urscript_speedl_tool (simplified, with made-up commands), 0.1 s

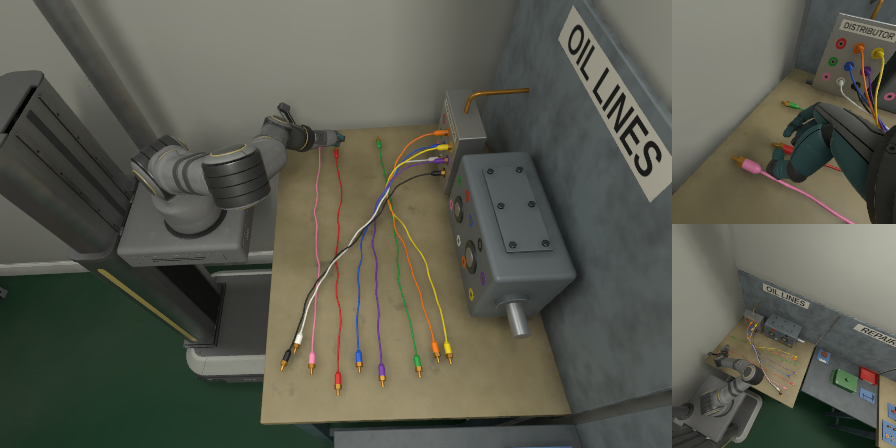R -73 770 757, 0 84 54, 100 0 -1, 11, tips 14 23 90, 14 57 91, 6 36 62. Base. Camera 810, -6 84 54, 100 7 0

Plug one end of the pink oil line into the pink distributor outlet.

speedl(in_tool([0.000, 0.000, 0.000, 0.02, 0.00, -0.04]), a=5)
rq_move(221)
set_thumb([0.000, 0.000, 0.000])
set_index([0.000, 0.000, 0.000])
set_middle([0.000, 0.000, 0.000])
set_base([0.000, 0.000, 0.00])
